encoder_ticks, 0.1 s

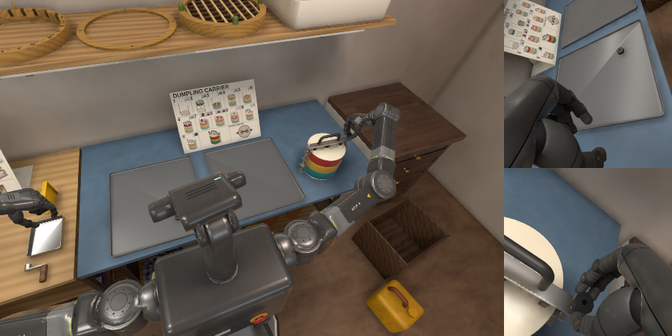R joints 87 78 -59 44 91 -74 -33, 442 -723 206, 0 0 -100, 100 -6 0, 19, tips 16 28 124, 24 62 126, 6 62 125, -10 43 56, -22 42 51. L joints 92 85 -62 89 123 -98 -56, 368 444 272, 0 0 -100, -34 94 0, 18, tips 15 -23 124, 15 -70 125, 6 -44 74, -10 -40 66, -22 -40 59. Torso joints 266. Base. Camera -168 30 985, 57 -26 -78, -36 -93 5
3036,2937,1379,2553,3083,1202,1671,19,16,28,124,24,62,126,6,62,125,-10,43,56,-22,42,51,3091,3014,1347,3063,3448,935,1414,18,15,-23,124,15,-70,125,6,-44,74,-10,-40,66,-22,-40,59,266,0,0,2048

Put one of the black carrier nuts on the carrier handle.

3037,2932,1380,2543,3082,1202,1665,4,18,39,121,22,54,124,6,58,123,-10,44,56,-22,42,51,3091,3014,1347,3063,3448,935,1414,18,15,-23,125,15,-70,125,6,-43,74,-10,-40,66,-21,-40,59,266,0,0,2048
